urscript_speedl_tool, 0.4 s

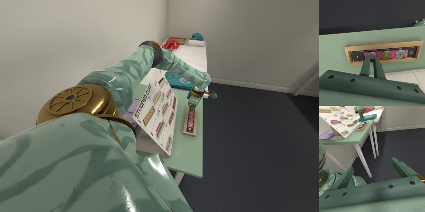R 287 500 -164, -4 42 91, 100 -3 6, 110. L 205 515 491, 0 100 0, -54 0 -84, 12. Base. Head 60 45. Camera 570, 0 70 71, 100 0 0

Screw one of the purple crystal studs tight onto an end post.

speedl(in_tool([0.000, 0.000, 0.000, 0.00, 0.00, 0.00]), a=5) # right
rq_move(0) # right
speedl(in_tool([0.000, 0.000, 0.008, 0.00, 0.00, -0.02]), a=5) # left
rq_move(255) # left
set_base([0.000, 0.000, 0.000])
set_head([0.00, 0.00])
